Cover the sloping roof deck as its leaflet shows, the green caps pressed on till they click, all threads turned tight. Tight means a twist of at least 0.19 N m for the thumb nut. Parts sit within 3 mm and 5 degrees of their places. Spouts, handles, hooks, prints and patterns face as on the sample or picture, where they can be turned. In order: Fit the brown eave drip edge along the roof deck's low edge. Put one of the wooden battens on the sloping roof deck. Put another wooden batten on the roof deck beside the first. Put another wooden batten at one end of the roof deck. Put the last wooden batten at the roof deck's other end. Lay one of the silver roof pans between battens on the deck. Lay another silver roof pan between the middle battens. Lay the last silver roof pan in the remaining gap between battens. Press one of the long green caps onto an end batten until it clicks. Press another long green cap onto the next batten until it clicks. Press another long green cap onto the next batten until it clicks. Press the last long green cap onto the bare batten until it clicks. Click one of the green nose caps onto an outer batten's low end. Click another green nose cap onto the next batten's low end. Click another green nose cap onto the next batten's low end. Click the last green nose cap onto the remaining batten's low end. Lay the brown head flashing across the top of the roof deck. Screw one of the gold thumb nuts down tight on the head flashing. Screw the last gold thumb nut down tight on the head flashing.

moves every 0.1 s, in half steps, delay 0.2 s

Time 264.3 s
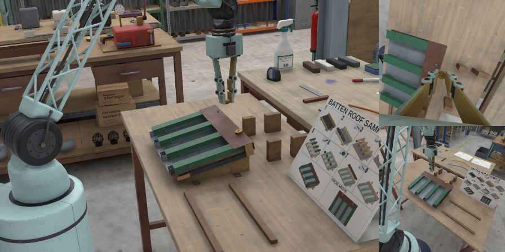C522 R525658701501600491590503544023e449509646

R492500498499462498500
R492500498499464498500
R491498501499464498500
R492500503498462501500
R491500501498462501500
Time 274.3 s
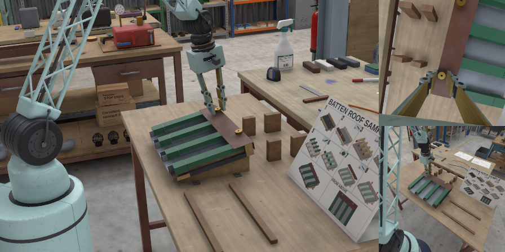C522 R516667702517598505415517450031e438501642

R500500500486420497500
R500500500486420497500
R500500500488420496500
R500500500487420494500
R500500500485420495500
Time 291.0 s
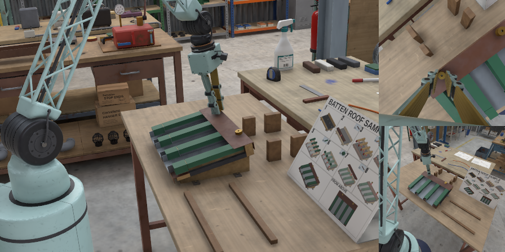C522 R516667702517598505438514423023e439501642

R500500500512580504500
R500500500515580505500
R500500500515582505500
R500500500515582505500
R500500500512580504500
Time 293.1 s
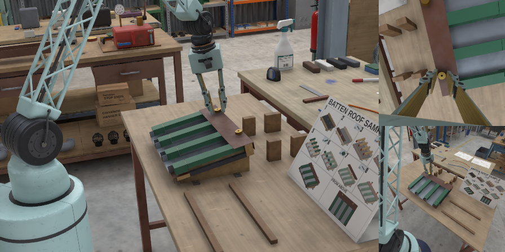C522 R516667702517598505401517501031e439502642

R500500500486420497500
R500500500486420497500
R498500501485420495500
R500500500485420495500
R500498500488420496500
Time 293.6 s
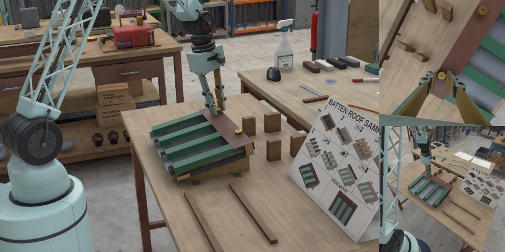C522 R516668702517598504433515427031e439502642

R502500499488420496500
R500500500486420497500
R498500501486420497500
R500500500486420497500
R502500499485418495500
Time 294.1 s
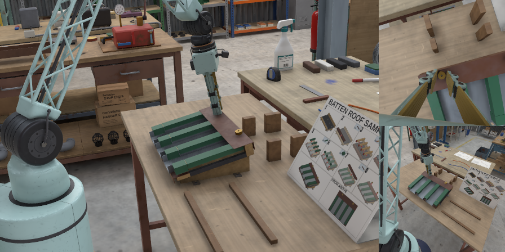C522 R516667702517598505501505400031e439502642

R500500500485418495500
R500500500488420496500
R500500500488422496500
R500500500486420497500
R498500501485420495500
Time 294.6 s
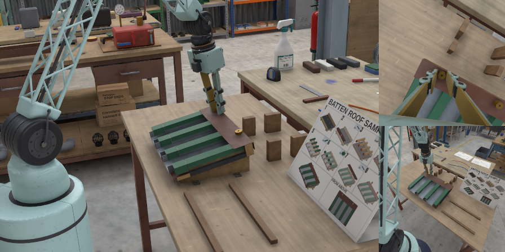C522 R516667702517598505563493423031e439502642

R500500500485420495500
R500500500488420496500
R502500499486420497500
R502500499485420495500
R498500501487420494500
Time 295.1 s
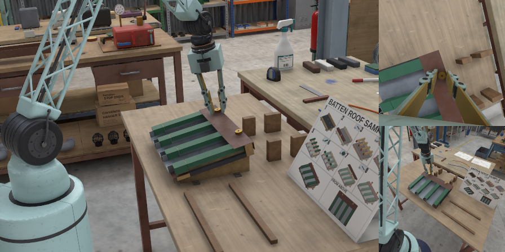C522 R516668702517598505598484488031e439502642

R500500500488420496500
R500500500486420497500
R500502500486420497500
R500500500485420495500
R500498500487420494500
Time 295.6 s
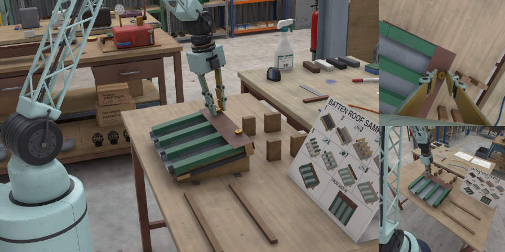C522 R516668702517599505574484565031e439502642

R500500500486420497500
R500500500486420497500
R500500500486420497500
R500500500488420496500
R500500500488420496500
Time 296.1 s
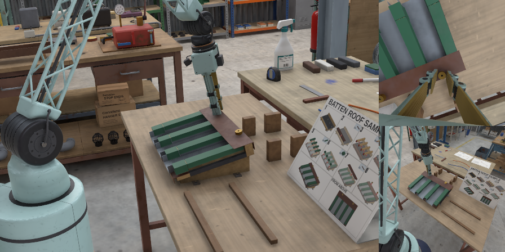C522 R516668702517599505517493598031e439502642

R500500500485420495500
R500500500488430496500
R500500500491446497500
R500500500494466499500
hold
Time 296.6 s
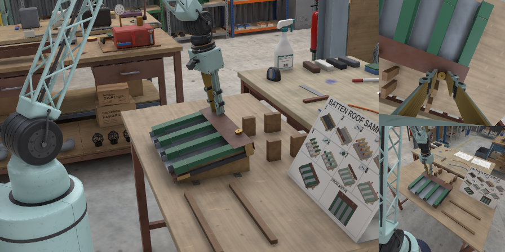C522 R516668702517598505446505584031e439502642

hold
R500500500500502500483
hold
R500500500500500500500
hold
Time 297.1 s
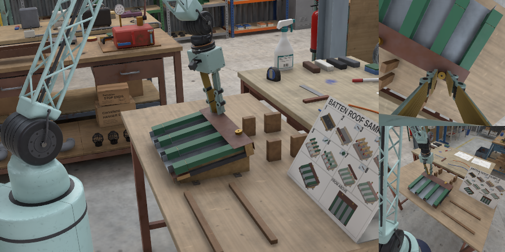C522 R516668702517598505442506581024e439502642

hold
R500500500503514501500
R500500500506534501500
R500500500509554503500
R500500500512570504500
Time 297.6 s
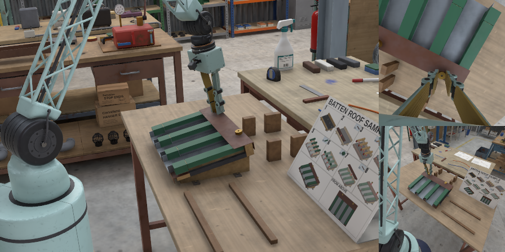C522 R516668702517598505451504587023e439502642

R500500500514578503500
R500500500514580503500
R500500500514580503500
R500500500515580505500
R500500500515580505500
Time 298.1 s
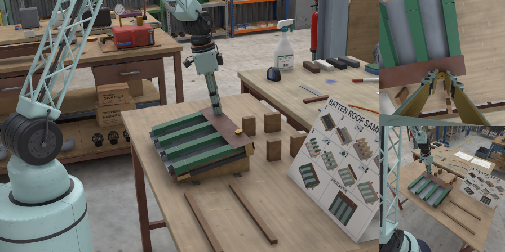C522 R516668702517598505511493599023e439502642

R500500500515580505500
R500500500514580503500
R500500500514580503500
R500500500515580505500
R499500498515580505500
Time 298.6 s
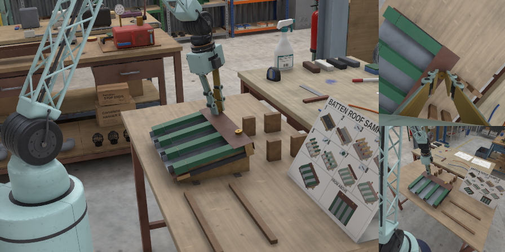C522 R516668702518598504580483558023e439502642

R499500498515580505500
R499500498512580504500
R499500498512580504500
R500500500513580506500
R499500498513580506500
